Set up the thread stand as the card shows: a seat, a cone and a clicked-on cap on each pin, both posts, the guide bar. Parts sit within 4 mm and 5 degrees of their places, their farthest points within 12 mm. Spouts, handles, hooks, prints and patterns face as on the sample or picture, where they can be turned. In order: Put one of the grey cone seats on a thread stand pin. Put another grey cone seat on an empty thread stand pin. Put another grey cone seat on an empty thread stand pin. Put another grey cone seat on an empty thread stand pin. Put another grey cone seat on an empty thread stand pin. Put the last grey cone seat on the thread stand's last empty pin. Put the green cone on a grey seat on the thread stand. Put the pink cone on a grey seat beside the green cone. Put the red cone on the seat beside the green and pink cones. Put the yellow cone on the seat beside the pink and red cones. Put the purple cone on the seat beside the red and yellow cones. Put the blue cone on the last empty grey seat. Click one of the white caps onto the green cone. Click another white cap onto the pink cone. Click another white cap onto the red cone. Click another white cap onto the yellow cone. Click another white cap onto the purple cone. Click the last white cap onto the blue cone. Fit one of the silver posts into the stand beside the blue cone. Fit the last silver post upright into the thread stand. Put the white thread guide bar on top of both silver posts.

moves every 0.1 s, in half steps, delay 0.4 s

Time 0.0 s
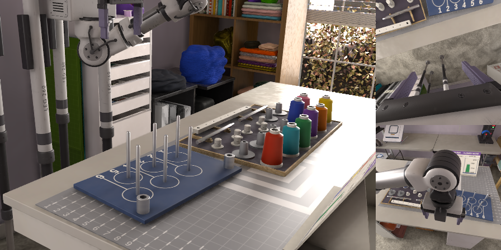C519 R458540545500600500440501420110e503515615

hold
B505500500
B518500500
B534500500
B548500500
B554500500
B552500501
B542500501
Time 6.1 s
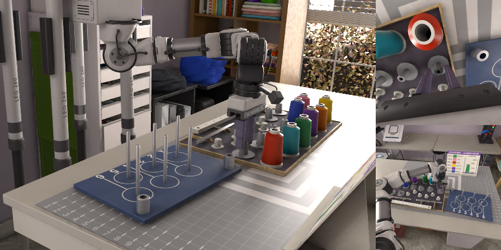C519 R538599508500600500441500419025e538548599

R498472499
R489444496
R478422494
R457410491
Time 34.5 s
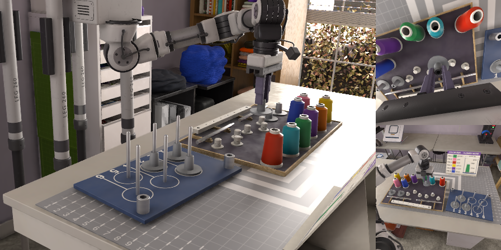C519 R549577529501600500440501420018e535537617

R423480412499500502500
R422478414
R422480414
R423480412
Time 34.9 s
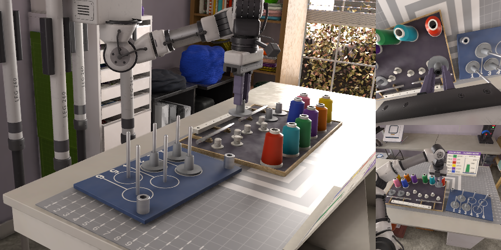C519 R533573511501600500440501420018e535533600

R423482412
R423484412
R425488413
R429494418
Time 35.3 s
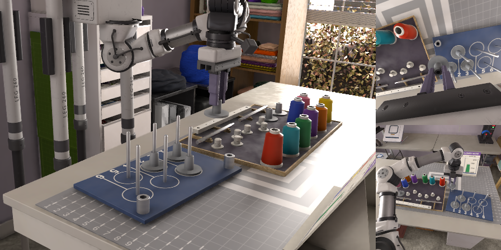C519 R517569493500600500440500420018e530529581

R437504429
R456516452
R476520473
R493514489
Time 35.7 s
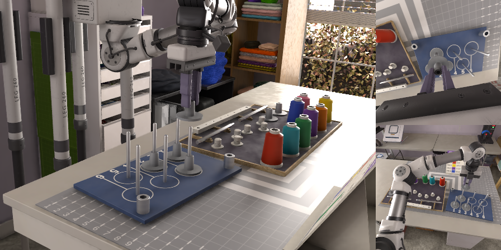C519 R501566475500600500440500420018e521527561

hold
hold
hold
R500508500
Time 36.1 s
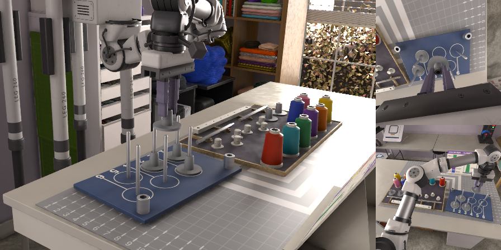C519 R492568465500600500440500420018e514529550

R500518500
R502522501
R502524501
R500532500
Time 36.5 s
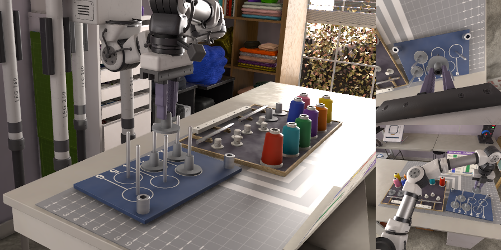C519 R491569464500600500440500420018e514529550

R500548500
R500568500
R500586500
R500586500
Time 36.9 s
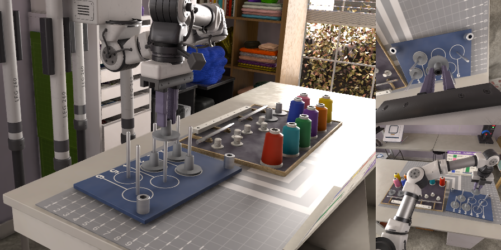C519 R491573464500600500440500420018e515531550

R500578500
R500556500
R500534500
R500514500
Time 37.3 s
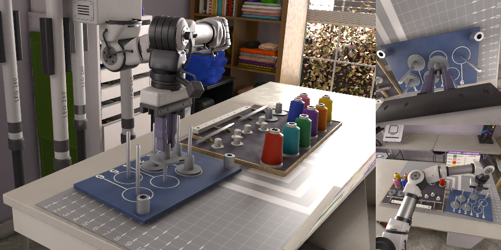C519 R491588464500600500440500420018e518537551

hold
hold
R500502500500500500515
hold
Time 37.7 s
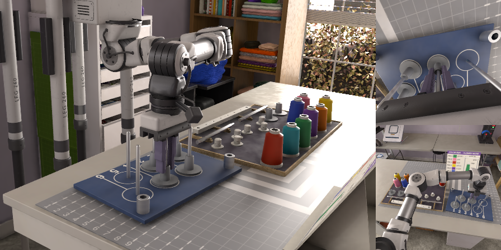C519 R491598464500600500440500420018e519543551

hold
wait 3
R500492500
R500480500
R500456500
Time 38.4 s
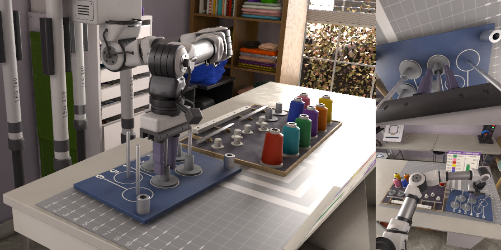C519 R491599464500600500440500420033e519543551

R500428500
R502404504
R506394513
R515404530
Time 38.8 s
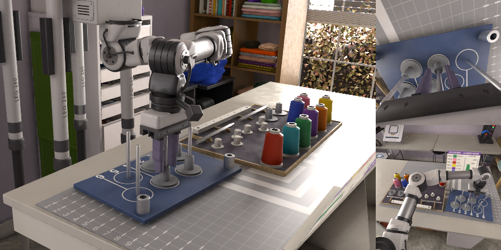C519 R491596464500600500440500420033e519542551

R529430549
R545462570e534472570
R556492587
R560510597500500500503
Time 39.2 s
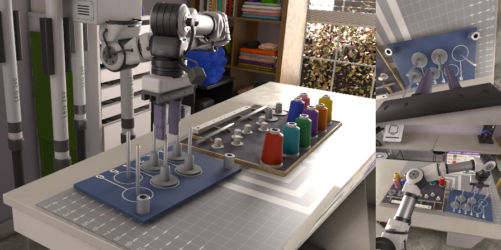C519 R492577466500600500440500420033e517534552

R562518600
R563520599
R562520598
R562520598
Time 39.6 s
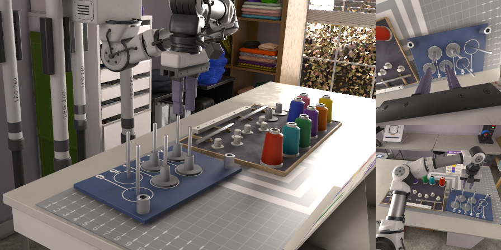C519 R502570481500600499440500420033e523528565

R562520598
R561520599502498501500
R561520599
R562520598
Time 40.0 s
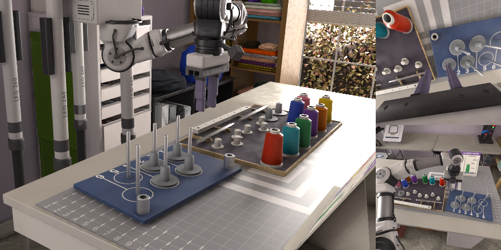C519 R514574501500600499440499420036e532530587

R562520598
R562518598
R561518599
R561518599
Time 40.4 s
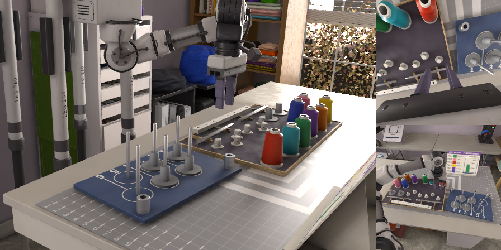C519 R527578521500600499441499419036e535535608

R561520599501500498500e468500588
R562520598e459480583
R561518599e460492578
R562518598e466512568
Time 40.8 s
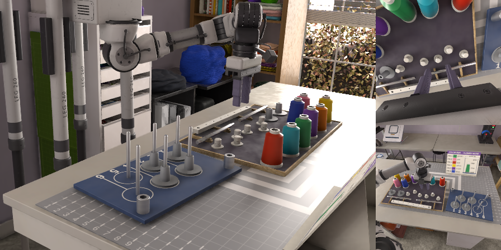C519 R540582541500600499441499419036e533540628

R563520599
R559522594
R555522589
R543520571
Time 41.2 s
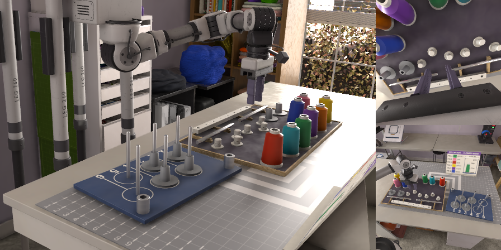C519 R552586562500600499441500419036e526540646

R529518546
R514512524
R507506508
hold
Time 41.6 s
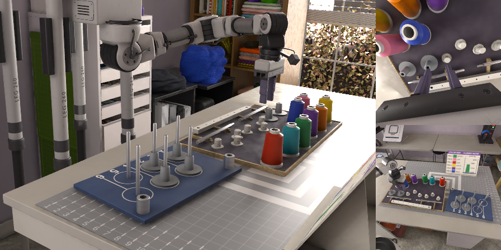C519 R564590580500600499441499419036e520544657

hold
hold
hold
R500506500
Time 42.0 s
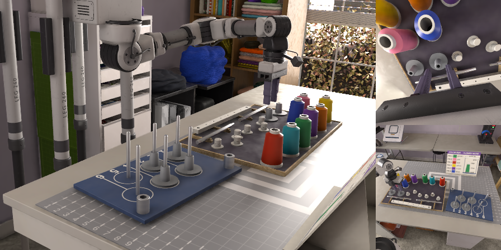C519 R567592585500600499441500419036e518546660

R500514500
R500524500
R500530500
R500528500
R500520500
R500510500
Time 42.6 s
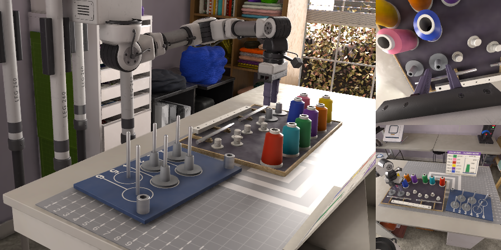C519 R567594585500600500441500419036e518547660

hold
hold
R498500499500500500464
hold
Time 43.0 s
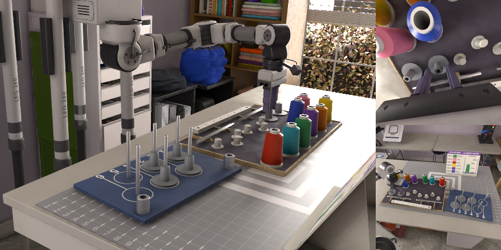C519 R567599585500600500441500419036e518550661

hold
hold
hold
hold
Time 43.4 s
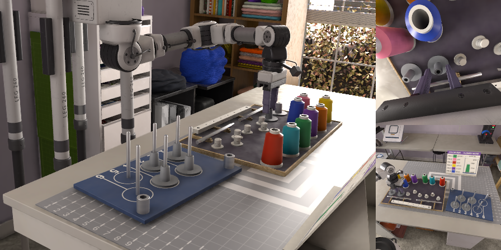C519 R567599585500600500441500419036e518550661

R500498500
R501488498
R499472497
R491448488
R481428477
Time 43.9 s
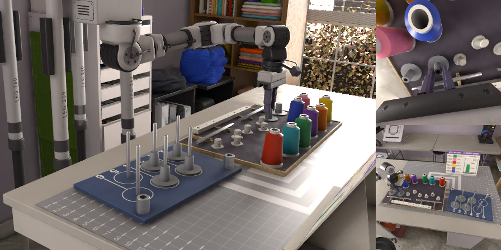C519 R567599585500600500441500419019e518550661

R465422457
R450430439
R440444424
R434458418
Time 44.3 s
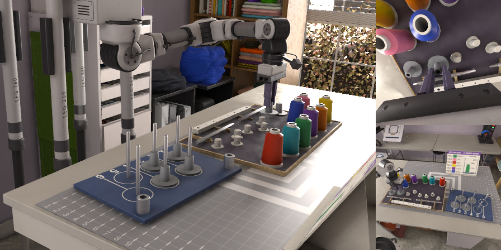C519 R566592583500600499441500419019e518547660

R431472415
R431480412
R429486411
R429486411e522470434
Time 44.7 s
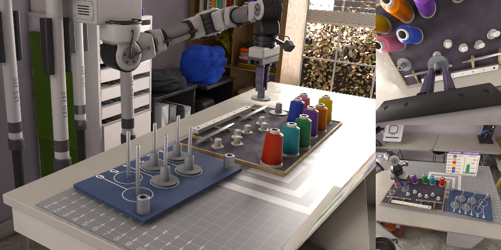C519 R556578570501600500441500419019e521538654

R428488413e518468428
R428488413
R429488411
R429486411
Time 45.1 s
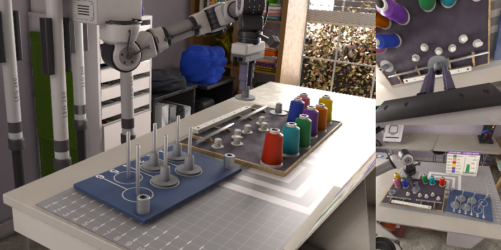C519 R541574553501600500441500419019e526533642

R429486411
R428488413e516502401
R428488413e513508397
R429488411499500502500e501498397
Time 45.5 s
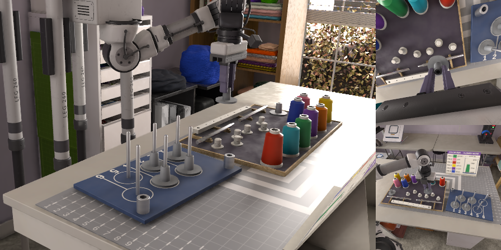C519 R526572535501600500441500419019e529527627

R429488411e487482398
R428488413e482486400
R430486414e485508394
R430488414e479514391
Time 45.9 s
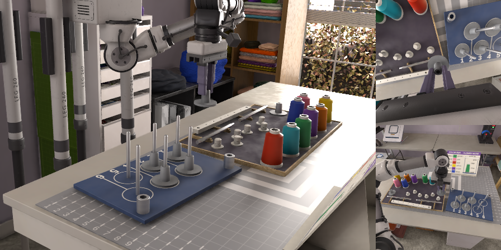C519 R511569517500600500441500419019e532525606

R429490411
R429490411
R428490413
R430494414
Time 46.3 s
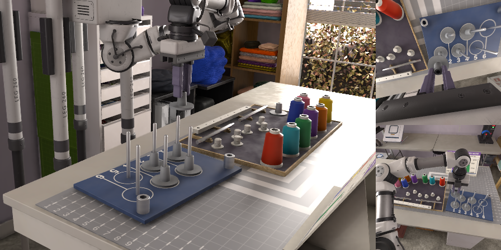C519 R497567499500600500441500419019e529524585

R436504419
R443512430
R462520453
R480522475
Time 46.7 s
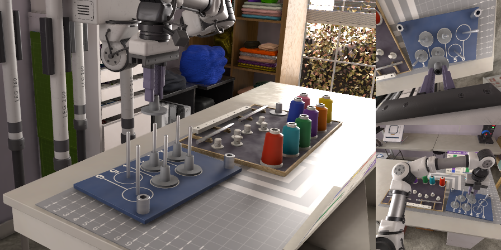C519 R482565481500600500441500419019e520523564

hold
R499504497
hold
R500500500
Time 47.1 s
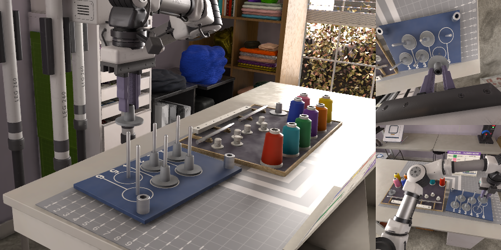C519 R472567468500600500441500419019e511525549

R502502501
R502508501
R501516503
R501520503
R500522500
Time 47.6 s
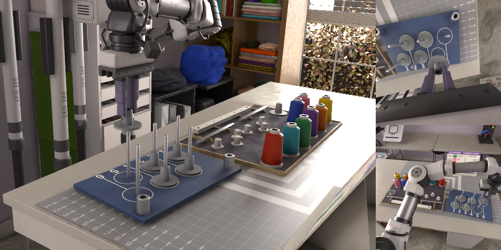C519 R471569468500600500441500419019e510526548

R500534500
R500548500
R500570500
R500584500
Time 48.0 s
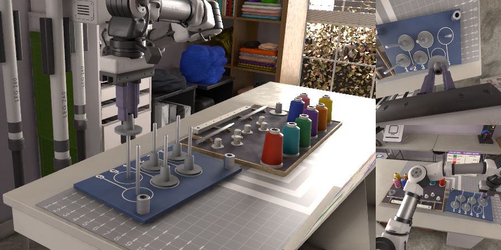C519 R471572468500600500441500419019e511527548

R501586498
R501576498
R502556501
R500534500
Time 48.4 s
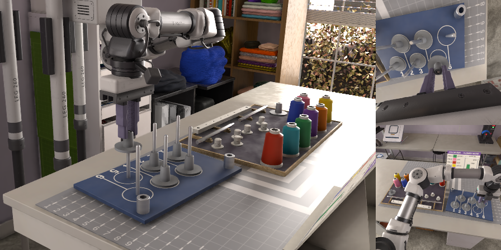C519 R471583468500600500441500419019e513531548

R500516500
hold
hold
R502502501500500500515
